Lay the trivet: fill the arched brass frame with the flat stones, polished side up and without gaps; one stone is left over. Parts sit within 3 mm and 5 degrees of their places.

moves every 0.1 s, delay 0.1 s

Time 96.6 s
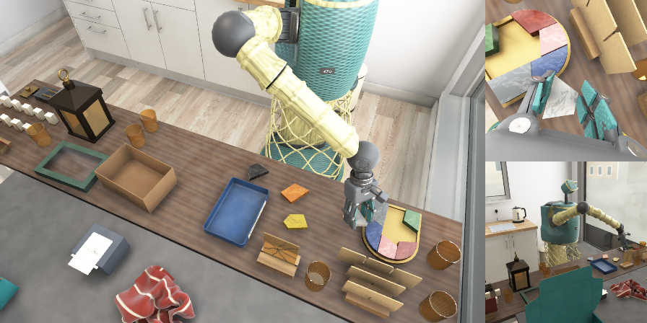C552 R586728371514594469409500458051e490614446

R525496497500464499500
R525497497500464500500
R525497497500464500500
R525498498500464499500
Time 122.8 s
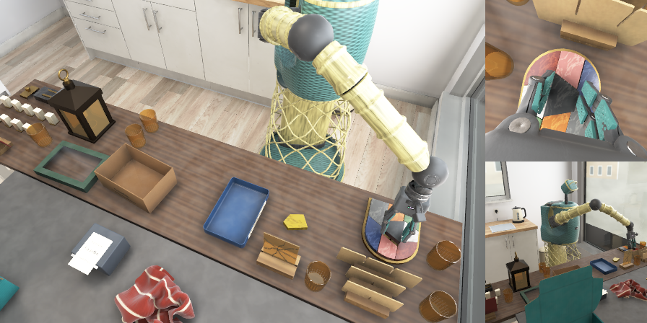C552 R613733363486595473411500546052e540615441

R499504500
R500503500
R500503500
R500504500
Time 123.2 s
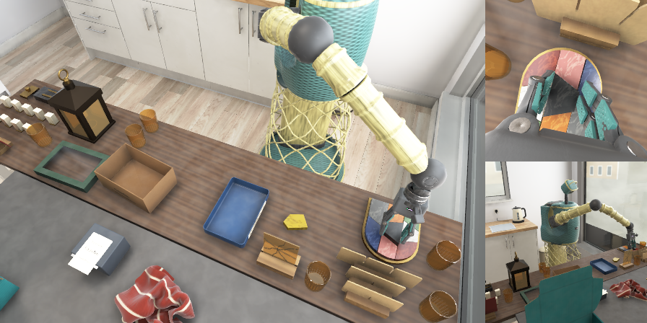C552 R613735362486595473411500546052e540616440

R500504500
R500504500e502501500
R500504501e502501500
R500503501e501501500
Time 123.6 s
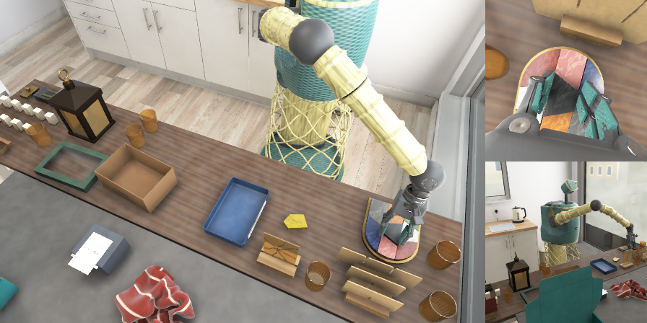C552 R613737362486595473411500546052e541617440

Re500500500
R500501500501499500500
hold
hold
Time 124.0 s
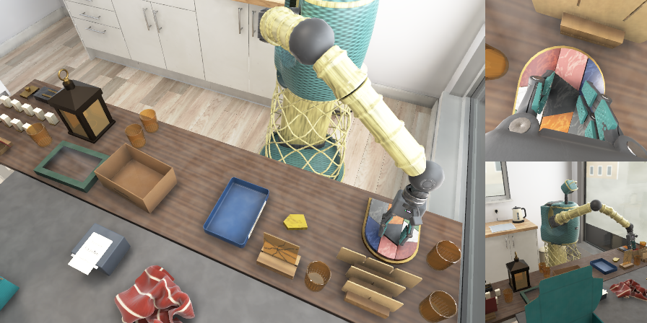C552 R613737362486595473411500546052e541617440

R500499500500500500500
hold
hold
hold
R500500500500500500510
